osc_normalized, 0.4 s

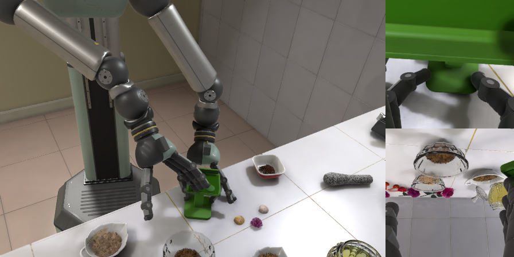R 748 194 140, 67 35 -66, -49 87 -4, 126, tips 0 -76 145, 23 73 148, 0 74 147, -23 74 147. L 650 283 22, 72 -18 -67, -26 -97 -2, 50, tips 0 36 144, 23 -79 145, 0 -31 147, -23 -92 138. Camera 1257 89 718, -78 20 -60, 20 98 7

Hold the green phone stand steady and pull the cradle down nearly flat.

[-0.044, -0.038, 0.167, -0.005, -0.002, -0.001, -1.00, 0.000, 0.000, 0.000, 0.000, 0.000, 0.000, 0.000, 0.000, 0.000, 0.000, 0.000, 0.000, 0.004, 0.003, 0.030, 0.000, 0.000, 0.000, 0.02, 0.000, 0.128, 0.024, 0.000, -0.112, -0.071, 0.000, -0.225, 0.056, 0.000, -0.064, -0.058]
